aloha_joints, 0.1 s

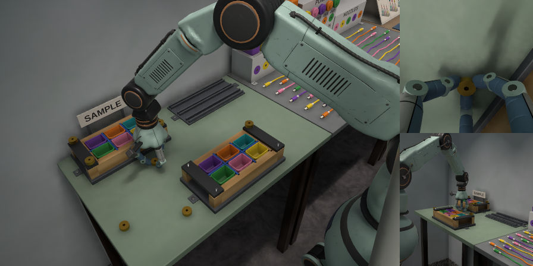R joints -23 48 81 -5 43 32, 519 231 794, 0 0 -100, 100 -10 0, 18, tips 0 -18 145, 15 9 146, -14 8 146. Torso joints 251. Base. Camera -93 534 1496, 59 -46 -67, -65 -76 -5
[-0.398, 0.835, 1.406, -0.094, 0.753, 0.559, 0.13, 0.000, -0.018, 0.145, 0.015, 0.009, 0.146, -0.014, 0.008, 0.146, 0.251, 0.000, 0.000, 0.000]

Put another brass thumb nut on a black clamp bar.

[-0.398, 0.838, 1.405, -0.092, 0.753, 0.558, 0.15, 0.000, 0.010, 0.128, -0.019, -0.011, 0.117, 0.020, -0.012, 0.116, 0.251, 0.000, 0.000, 0.000]
